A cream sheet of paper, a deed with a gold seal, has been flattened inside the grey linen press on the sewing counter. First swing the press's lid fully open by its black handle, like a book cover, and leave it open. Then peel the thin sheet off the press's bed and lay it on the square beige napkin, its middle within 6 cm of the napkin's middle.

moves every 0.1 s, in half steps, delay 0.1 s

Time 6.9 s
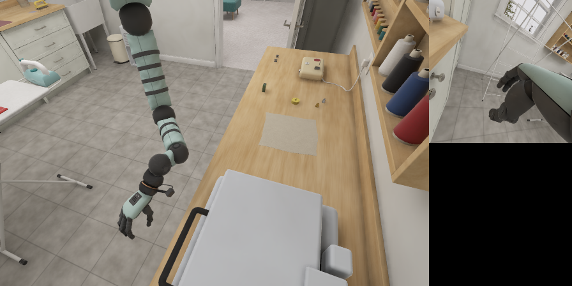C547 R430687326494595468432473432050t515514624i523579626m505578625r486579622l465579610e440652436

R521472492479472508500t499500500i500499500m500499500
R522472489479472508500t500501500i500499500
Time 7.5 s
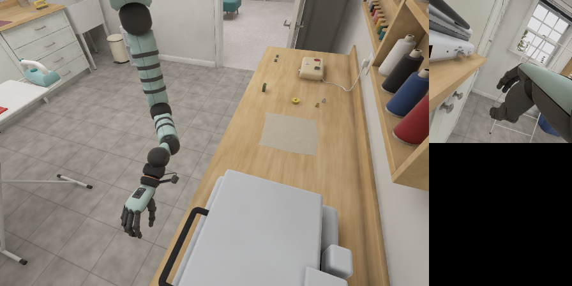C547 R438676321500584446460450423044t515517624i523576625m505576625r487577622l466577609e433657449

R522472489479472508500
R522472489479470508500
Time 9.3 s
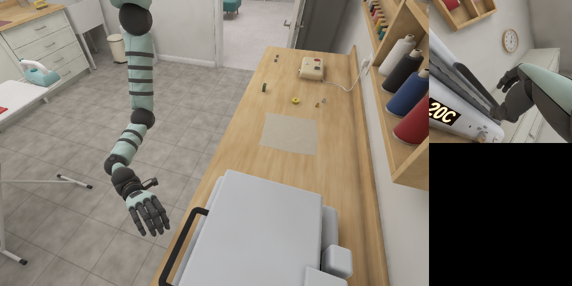C547 R461645308552540425538410479044t515518624i523577625m505576625r487577622l466577609e419649427

R506496499497494502500
hold
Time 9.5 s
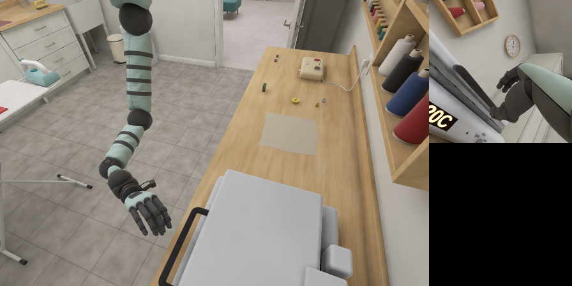C547 R462644308555539426541410484044t515518624i523577625m505576625r487577622l466577609e418647423

R500500500
hold
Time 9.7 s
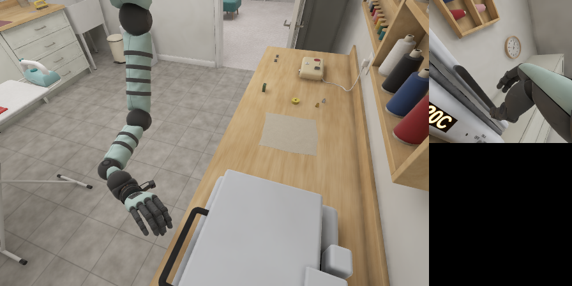C547 R463644308556538426541410485044t515518624i523577625m505576625r487577622l466577609e418646423

R502500499
R512504493
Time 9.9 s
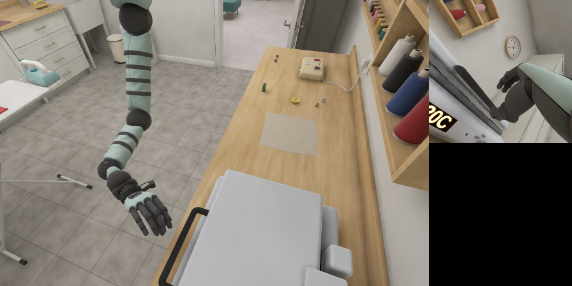C547 R462644308556538426541410485044t515518624i523577625m505576625r487577622l466577609e417646423

R522510482500498500500
R534516472
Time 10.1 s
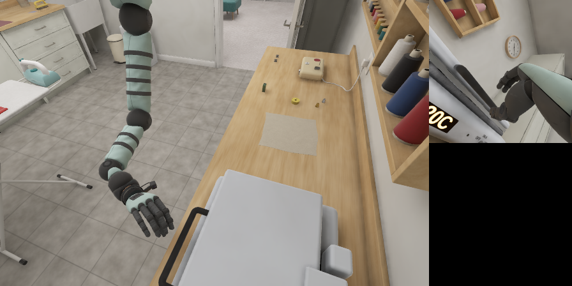C547 R464644307556538426541410485044t515518624i523577625m505576625r487577622l466577609e418646422

R545520466t500501500i500499500m500499500r500498500l500499500
R542520470t500504500i500495500m500495500r500495500l501496500
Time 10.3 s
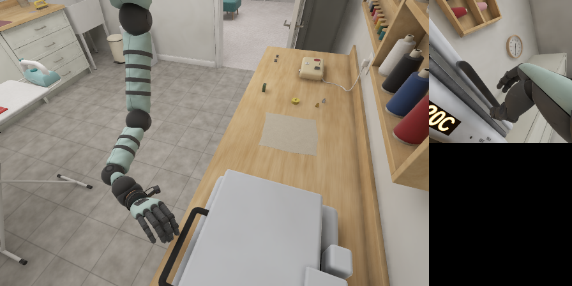C547 R469646303556538427541410485044t515518624i523577625m505576625r487577622l466577609e419644419

R530514477t500505500l501496500
R516508488t500502500i500499500m500499500l501496500
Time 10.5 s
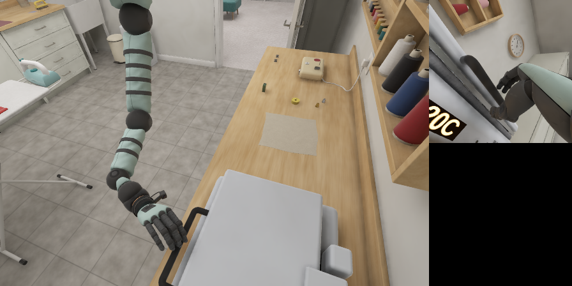C547 R473648300556538427541410485039t515520624i523574625m505573625r487574622l466575609e421642415

Rt501512498i500495499m500497499l500498500
Rt500501500i500499500m500499500
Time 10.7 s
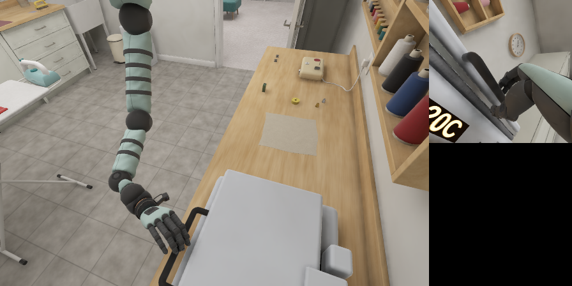C547 R475649299556538427541410485036t515522624i523573625m505573625r487572622l467573609e422640413

Rt500505500i500497500m500497500r500496500l501497500
Rt499497501i500501501m500500501r500499500l500499500
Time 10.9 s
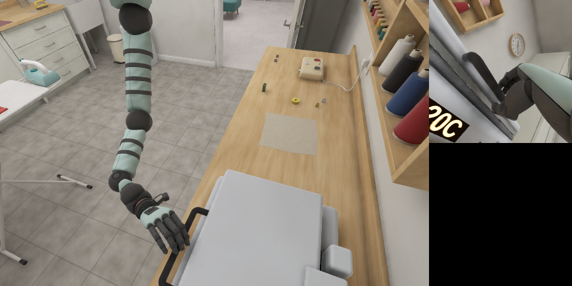C547 R474649299556538427541410485030t516526624i523570625m505571625r487572622l467572609e422640413

Rt499502500i500497500m500497500r500496500l501496500
Rt500503500i500495500m500495500r500495500l501495500
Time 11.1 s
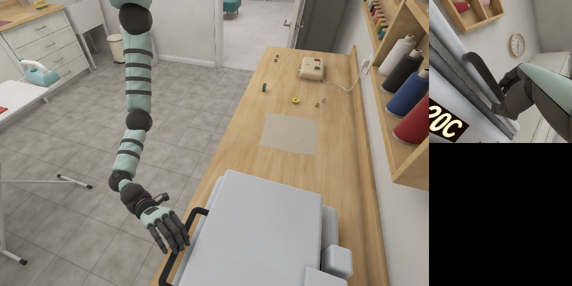C547 R474649299556538427541410485030t515526624i523570625m505570626r487570622l467570609e422640413

Rm500495500
Rt500503500i500495500m500495500r500495500l501495500
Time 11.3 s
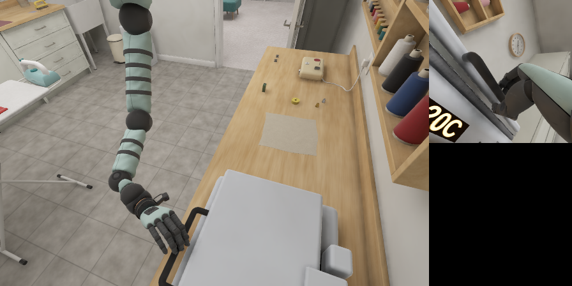C547 R474649299556538427541410485024t515528624i522567625m505567625r487567622l468567610e422640413

Rt500503500i500495500m500495500r500495500l501495500
Rt500503500i500495500m500495500r500495500l501494500
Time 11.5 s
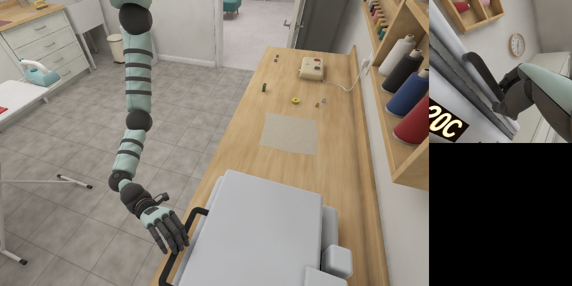C547 R474649299556538427541410485020t515529624i522564625m505564625r488564622l468564610e422640413

Rt500503500i500495500m500495500r500494500l501494500
Rt500503500i500495500m500499500r501494500l501494500
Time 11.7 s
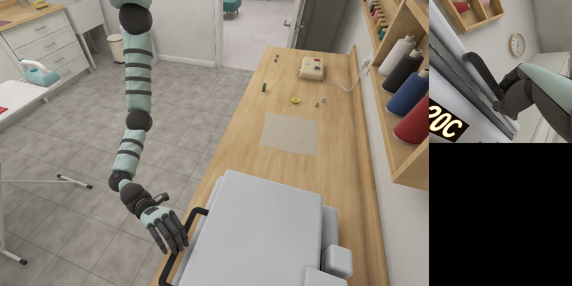C547 R474649299556538427541410485015t515531624i522561625m505562626r488561622l469561610e422640413

Rt500503500i500495500r500500499l501494500
Rt500504500i500495500r500501499l501494500
